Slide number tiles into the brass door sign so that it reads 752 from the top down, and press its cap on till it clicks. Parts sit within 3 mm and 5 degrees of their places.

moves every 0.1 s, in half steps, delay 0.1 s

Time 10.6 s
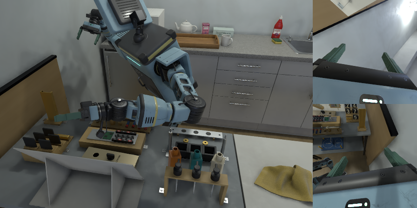C533 R387617627472564429404476516110e422645707 L418611404412487455544446429110e541631446

Le494526502
Le494526502
Le490526502
Le493526503
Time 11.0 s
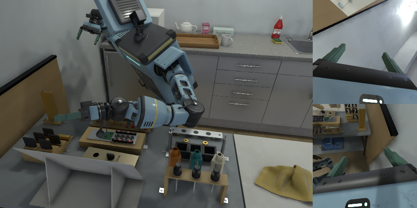C533 R387618627472564429404476516110e422645707 L418611404412487455544446429110e540637446

Le491528504
Le489530504
L498500501e487532505
Le485532506
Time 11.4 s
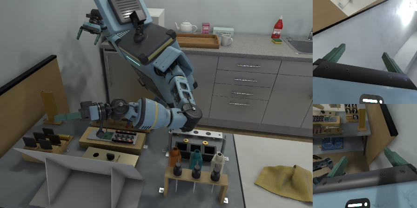C533 R387617627472564429404476516110e422645707 L418611404412487455544446429110e538643447

Le483536507
L497504503502500499460e485528506
L486514514506504493460e489506500
L475520525513510489460
